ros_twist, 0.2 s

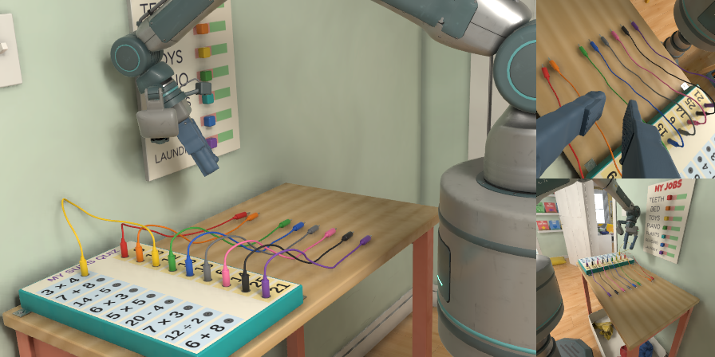R 598 -161 181, -46 -7 -89, -26 96 6, 28. Base. Camera 187 1064 535, 23 -93 -29, -97 -22 -5

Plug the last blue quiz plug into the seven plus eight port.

twist: {linear: {x: -0.102, y: -0.102, z: -0.021}, angular: {x: -0.09, y: 0.40, z: 0.58}}
gripper: {position: 0.028}
cmd_vel: {linear: {x: 0.000, y: 0.000}, angular: {z: 0.00}}
